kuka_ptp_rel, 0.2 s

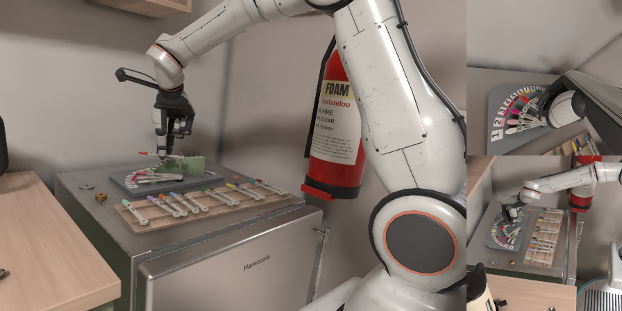R joints -9 23 89 -50 54 52, 742 28 100, 0 1 -100, 80 -60 -1, 5, tips 21 53 177, 34 80 178, 9 79 178, -14 61 79, -31 59 72. Torso joints 432. Base. Camera -49 430 321, 74 -63 -24, -62 -78 11

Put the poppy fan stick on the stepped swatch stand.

PTP_REL {A1 0.02, A2 0.42, A3 0.31, A4 -0.21, A5 -0.71, A6 0.79}
GRIP(0.0)
